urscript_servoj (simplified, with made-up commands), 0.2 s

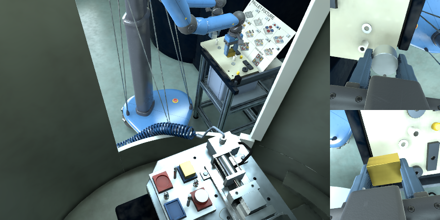R joints -45 21 66 0 -87 -88, 421 122 268, 0 0 -100, 74 67 0, 50. L joints 14 -22 114 0 -92 -62, 291 267 269, 0 0 -100, -74 -67 0, 43. Torso joints 806. Base. Camera 464 -1188 1252, -21 60 -78, 94 33 0
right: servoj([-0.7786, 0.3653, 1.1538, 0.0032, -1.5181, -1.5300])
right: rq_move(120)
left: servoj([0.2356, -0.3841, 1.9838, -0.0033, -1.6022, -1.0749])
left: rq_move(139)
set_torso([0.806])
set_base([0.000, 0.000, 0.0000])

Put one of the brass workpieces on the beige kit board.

right: servoj([-0.7825, 0.3934, 1.0158, -0.0048, -1.4124, -1.5252])
right: rq_move(155)
left: servoj([0.2367, -0.3735, 1.8801, -0.0031, -1.5070, -1.0755])
left: rq_move(172)
set_base([0.000, 0.000, -0.0001])
